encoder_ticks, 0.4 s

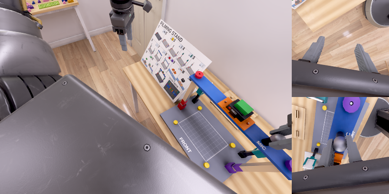R joints 131 31 -107 140 -66 26 103, 361 -194 307, 0 0 -100, -99 -10 0, 25. L joints 139 51 -127 121 -78 26 -94, 430 377 313, 0 0 -100, -92 -39 0, 64. Torso joints 715. Base. Camera 104 40 635, 41 30 -86, 59 -81 0
3540,2398,827,3636,1300,2347,3221,25,3629,2633,601,3428,1157,2342,979,64,715,0,0,2048

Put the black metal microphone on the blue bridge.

3581,2407,848,3617,1288,2410,3205,40,3629,2633,601,3428,1156,2342,979,64,715,0,0,2048
